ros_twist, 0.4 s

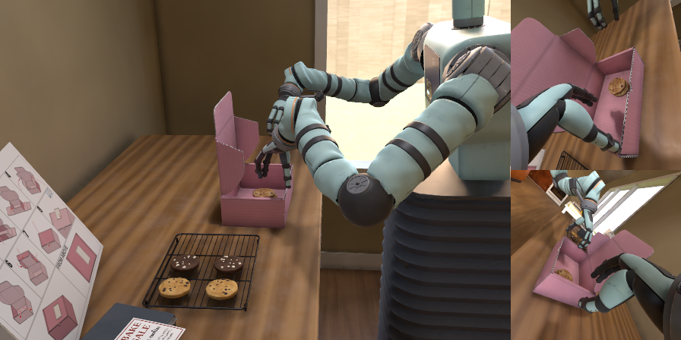R 466 -178 945, 14 34 -93, 35 86 37, 40, tips 13 13 105, 18 65 106, 3 66 105. L 451 69 911, 1 0 -100, -74 67 -1, 75, tips 13 5 105, 18 -83 106, 4 -83 105. Base. Camera 327 1194 1378, 14 -92 -37, -99 -14 -3

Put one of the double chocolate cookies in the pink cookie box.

right_twist: {linear: {x: 0.000, y: 0.001, z: 0.000}, angular: {x: 0.00, y: 0.00, z: 0.00}}
right_gripper: {position: 0.040}
right_thumb: {thumb_x: 0.000, thumb_y: 0.000, thumb_z: 0.000}
right_index: {index_x: 0.000, index_y: 0.000, index_z: 0.000}
right_middle: {middle_x: 0.000, middle_y: 0.000, middle_z: 0.000}
left_twist: {linear: {x: 0.003, y: 0.264, z: -0.004}, angular: {x: 0.00, y: 0.00, z: 0.00}}
left_gripper: {position: 0.075}
left_thumb: {thumb_x: 0.000, thumb_y: 0.000, thumb_z: 0.000}
left_index: {index_x: 0.000, index_y: 0.000, index_z: 0.000}
left_middle: {middle_x: 0.000, middle_y: 0.000, middle_z: 0.000}
cmd_vel: {linear: {x: 0.000, y: 0.000}, angular: {z: 0.000}}
